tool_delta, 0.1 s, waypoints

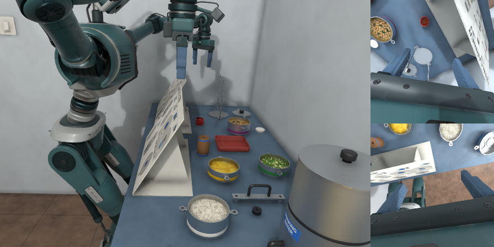R -7 118 661, 0 100 0, 4 0 -100, 110. L 95 204 1336, -1 100 0, -72 -1 70, 85. Base. Camera 521, 2 38 93, 100 -5 0

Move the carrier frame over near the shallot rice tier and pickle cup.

R500500500 L479488498500499449491 B500500500
